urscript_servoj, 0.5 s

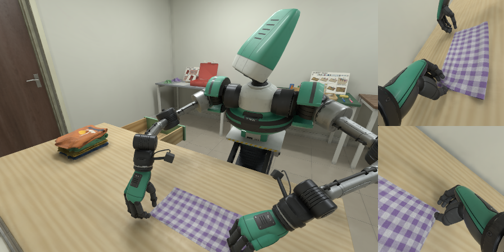R joints 77 34 -58 74 59 -76 32, 653 -169 816, -25 12 -96, 97 6 -25, 22, tips 15 28 125, 21 66 125, 4 66 125, -13 66 122, -28 68 110. L joints 84 50 -81 89 97 -44 -18, 600 122 813, 0 -16 -99, -63 77 -12, 22, tips 15 -28 124, 21 -65 125, 4 -66 125, -13 -66 121, -28 -68 109. Torso joints 173. Base. Camera 940 172 1286, -78 -50 -38, -54 84 -1
servoj([1.3380, 0.5861, -1.0063, 1.2836, 1.0334, -1.3315, 0.5567]) # right
rq_move(195) # right
set_thumb([0.015, 0.028, 0.125]) # right
set_index([0.021, 0.066, 0.125]) # right
set_middle([0.004, 0.066, 0.125]) # right
set_ring([-0.013, 0.066, 0.122]) # right
set_little([-0.028, 0.068, 0.110]) # right
servoj([1.4732, 0.8701, -1.4063, 1.5607, 1.6854, -0.7657, -0.3194]) # left
rq_move(196) # left
set_thumb([0.015, -0.028, 0.124]) # left
set_index([0.021, -0.065, 0.125]) # left
set_middle([0.004, -0.066, 0.125]) # left
set_ring([-0.013, -0.066, 0.121]) # left
set_little([-0.028, -0.068, 0.109]) # left
set_torso([0.173])
set_base([0.000, 0.000, 0.0000])

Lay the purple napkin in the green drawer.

servoj([1.3574, 0.6453, -0.9994, 1.3859, 1.1024, -1.2795, 0.3622]) # right
rq_move(168) # right
set_thumb([0.015, 0.022, 0.125]) # right
set_index([0.021, 0.072, 0.125]) # right
set_middle([0.004, 0.072, 0.125]) # right
set_ring([-0.013, 0.072, 0.122]) # right
set_little([-0.028, 0.073, 0.110]) # right
servoj([1.5358, 0.7925, -1.3688, 1.4768, 1.7551, -0.9305, -0.4808]) # left
rq_move(172) # left
set_thumb([0.015, -0.023, 0.124]) # left
set_index([0.021, -0.070, 0.125]) # left
set_middle([0.004, -0.070, 0.125]) # left
set_ring([-0.013, -0.071, 0.121]) # left
set_little([-0.028, -0.073, 0.109]) # left
set_base([0.000, 0.000, 0.0002])
